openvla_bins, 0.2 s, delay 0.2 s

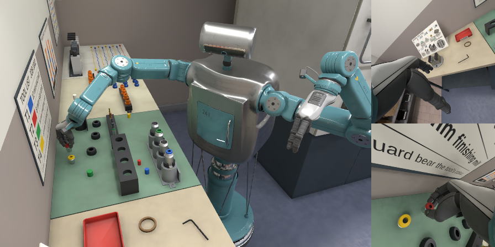R -500 88 1152, -4 85 52, -85 -30 43, 16, tips 15 31 124, 24 62 126, 6 62 125. L 325 39 768, -4 85 52, 65 -38 66, 96, tips 15 12 123, 21 -106 124, 4 -106 125. Base. Camera 1604, 4 -85 -52

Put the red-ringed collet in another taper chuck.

163 119 116 128 115 119 3 128 128 128 128 128 128 128 128 128 128 128 128 128 128 128 255 128 128 128 128 128 128 128 128 128 128 128 128
